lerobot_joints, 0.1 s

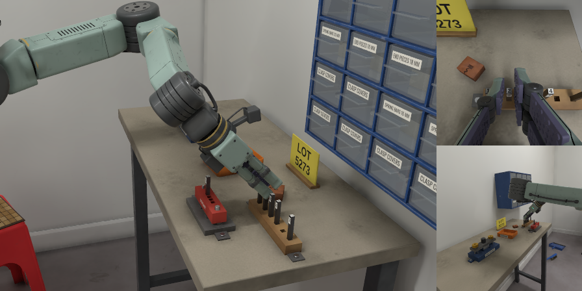R joints -1 102 94 119 125 88 -102, 610 -418 78, 65 -23 -72, -33 -94 0, 13. Torso joints 618. Base. Camera 22 -990 508, 58 71 -40, 78 -62 3
{"j1.pos": -1.2, "j2.pos": 101.9, "j3.pos": 94.2, "j4.pos": 119.2, "j5.pos": 125.0, "j6.pos": 88.4, "j7.pos": -102.0, "grip.pos": 10, "t1.pos": 618.3, "forward.pos": 0.0, "left.pos": 0.0, "turn_left.pos": 0.0}

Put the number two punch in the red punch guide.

{"j1.pos": -1.2, "j2.pos": 101.9, "j3.pos": 94.2, "j4.pos": 119.2, "j5.pos": 125.0, "j6.pos": 88.4, "j7.pos": -102.0, "grip.pos": 0, "t1.pos": 618.3, "forward.pos": -0.1, "left.pos": 0.0, "turn_left.pos": 0.0}
